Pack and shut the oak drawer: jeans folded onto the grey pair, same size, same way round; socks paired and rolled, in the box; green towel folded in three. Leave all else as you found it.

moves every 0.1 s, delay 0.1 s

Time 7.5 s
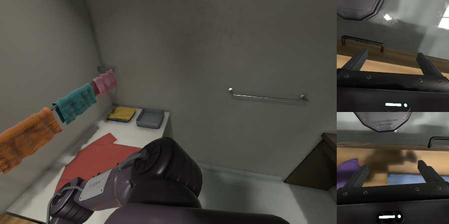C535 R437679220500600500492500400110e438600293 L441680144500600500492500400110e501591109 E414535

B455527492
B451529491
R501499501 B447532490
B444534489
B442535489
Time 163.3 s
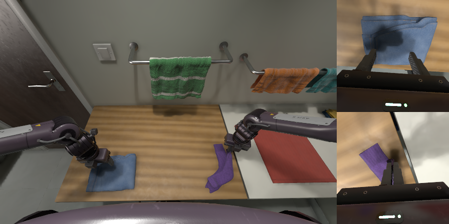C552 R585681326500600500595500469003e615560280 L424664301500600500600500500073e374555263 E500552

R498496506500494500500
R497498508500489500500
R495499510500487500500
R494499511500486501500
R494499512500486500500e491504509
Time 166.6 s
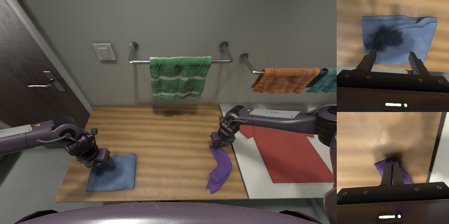C552 R571688334500600500600500504003e603566291 L424663301500600500600500500073e374555262 E500552

R500499499500499500509
R499499499500500500520
R499499499
R499498499500500501526
R500497499
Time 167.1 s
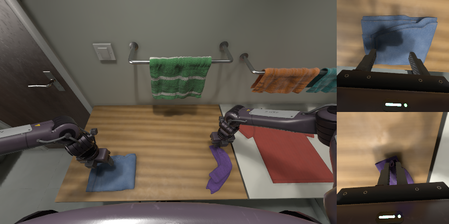C552 R571687334500600500600500505019e603566291 L424663301500600500600500500073e374555262 E500552

R500496499500500500517
R501494498
R501490498
R502485497
R501480496500500500504
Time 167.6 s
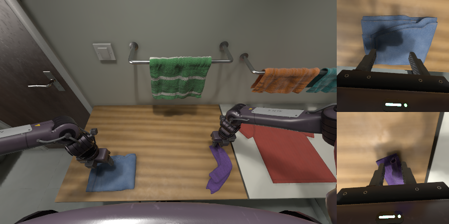C552 R571683333500600500600500505036e606563289 L424663301500600500600500500073e374555262 E500552

R502476495
R502475495
R502484496
hold
hold
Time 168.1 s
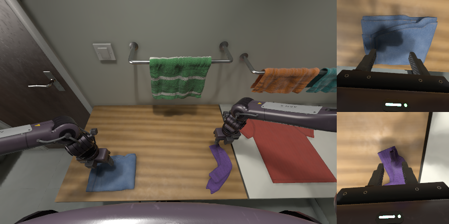C552 R571674332500600500600500505040e610559287 L424663301500600500600500500073e374555263 E500552

hold
hold
B497495500
B491487500
B484477500
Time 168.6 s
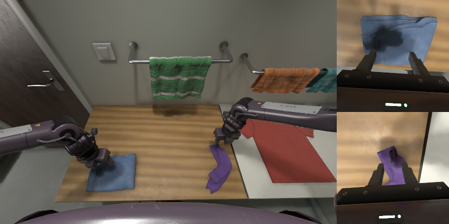C552 R572674331500600499600500505040e611559286 L425664301501600500600499500073e375555261 E500552

B479469500
B474461500
B470455500
B466450500
B464447501
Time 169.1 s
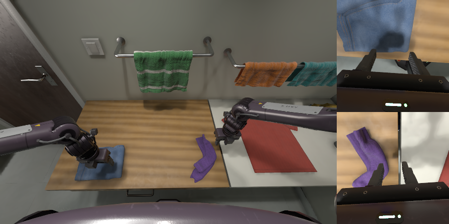C552 R572674331500600499600500505040e610559286 L425663301500600500600500500073e374555262 E500552

B464446501
B464446500
B465448500
B468452500
B471457500
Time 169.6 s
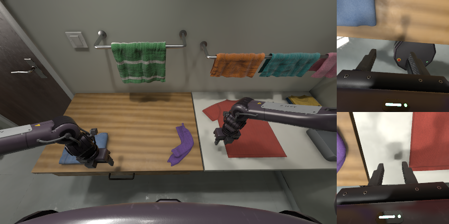C552 R571674332500600500600500505040e609559287 L424663301500600500600500500073e373555263 E500552

B475463500
B480470501
R498499499 B486479501
B492488500
hold
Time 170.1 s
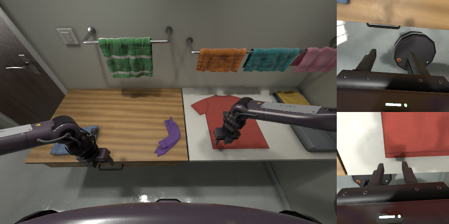C552 R571674332500600500600500505040e608559288 L423663302500600500600500500073e372555264 E500552

hold
hold
hold
R502499497501500500500
R502499498
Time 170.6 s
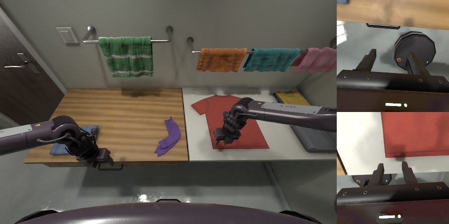C552 R572674331500600500600500505040e610559286 L424663301500600500600500500073e374555262 E500552

R501499499
hold
hold
L519500508500494500500
L538500517500488500503
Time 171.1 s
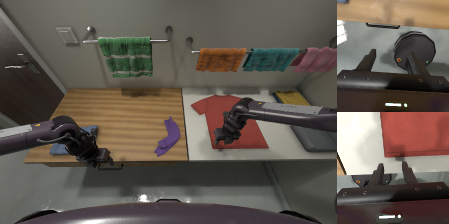C552 R572674332500600500600500505040e610559287 L428663303500600500600500503073e376555266 E500552

L545500521500486500500
L544501520500485500504
L542501518500485500500
L539502517500486500500
L536503515500486500500e532507531
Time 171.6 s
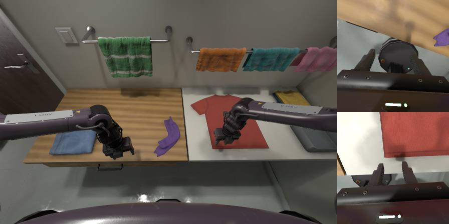C552 R571674331500600500600500505040e610559286 L450664313500600500595500530077e390561287 E500552

L535503515500486500500
L533503515501486500500
L531504514501485500504
L529504513500485500500
L527504512500486500505
